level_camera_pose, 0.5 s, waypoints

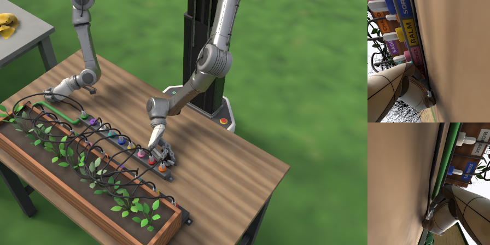R -594 1330 1272, -78 44 45, -49 3 -87, 7, tips 16 34 134, 16 67 136, 7 47 80, -11 43 71. L -32 1330 906, 66 45 -60, 68 -2 73, 5, tips 16 -34 135, 17 -65 135, 7 -46 78, -11 -44 71. Base. Camera 1340, 1 77 64, 100 -2 0
R351832568422544545451503413007t500500500i500500500m500500500r500500500 L492832476566545440568498573005t500500500i500500500m500500500r500500500 B500500500

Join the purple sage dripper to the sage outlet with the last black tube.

R351833568423545545451504413000t501516495i503483495m500500497r500500498 L492833476567545440568496573000t503471489i505528488m500500496r500500497
